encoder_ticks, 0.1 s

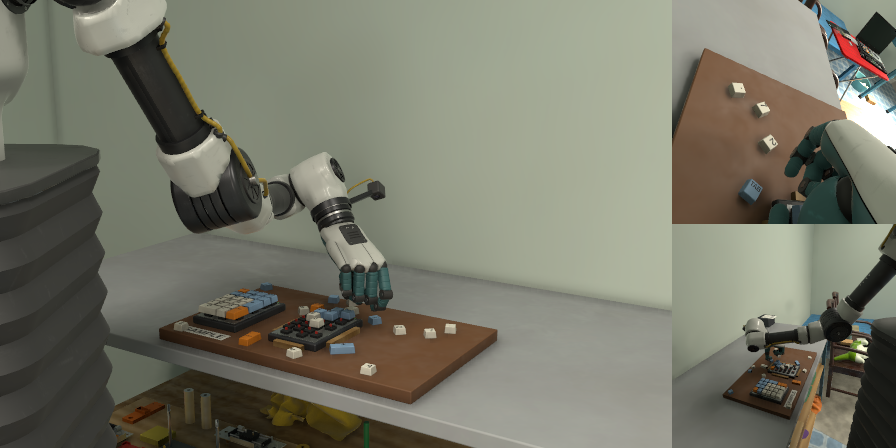R joints 21 18 61 -11 -109 131, 364 -472 46, -1 -1 -100, -80 -60 1, 15, tips 17 26 106, 18 68 108, 6 43 74, -9 40 66, -21 39 60. Torso joints 447. Base. Camera -940 -506 485, 97 6 -22, 6 -100 -1
2290,2254,2739,1924,804,3538,15,17,26,106,18,68,108,6,43,74,-9,40,66,-21,39,60,447,0,0,2048

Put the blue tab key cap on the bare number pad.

2365,2260,2598,1954,852,3605,15,17,26,106,18,68,108,6,43,74,-9,40,66,-21,39,59,447,0,0,2048
